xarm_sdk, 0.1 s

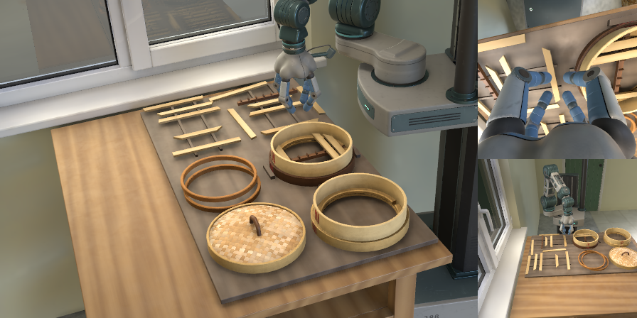R 358 54 108, -2 -2 -100, 69 72 -3, 36, tips 0 -28 157, 28 0 158, 0 28 157, -28 0 157. Base. Camera 621 1754 1045, -4 -84 -54, -99 11 -8
arm.set_servo_cartesian([358.2, 53.9, 108.2, -178.4, -0.1, 136.2])
arm.set_gripper_position(193)
arm.move_thumb(0.0, -27.8, 157.1)
arm.move_index(28.3, 0.0, 157.5)
arm.move_middle(0.0, 27.6, 157.4)
arm.move_ring(-27.6, 0.0, 157.3)
base.move(0.0, 0.0, 0.0)

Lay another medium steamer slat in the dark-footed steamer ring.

arm.set_servo_cartesian([362.6, 38.9, 90.9, -179.7, 0.0, 145.3])
arm.set_gripper_position(194)
arm.move_thumb(0.0, -28.3, 156.8)
arm.move_index(28.5, 0.0, 157.5)
arm.move_middle(0.0, 28.0, 156.8)
arm.move_ring(-27.7, 0.0, 157.2)
